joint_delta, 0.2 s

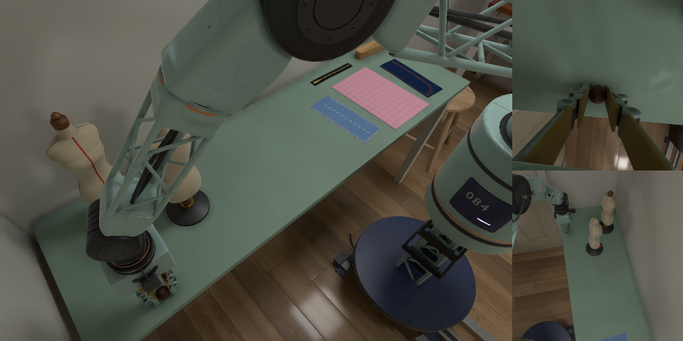R joints 25 66 79 0 34 -112, 862 -385 29, 0 0 -100, -100 4 0, 32. Torso joints 221. Camera 838 -38 858, -39 -47 -80, -77 64 0

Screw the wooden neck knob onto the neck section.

R501496502500502499488
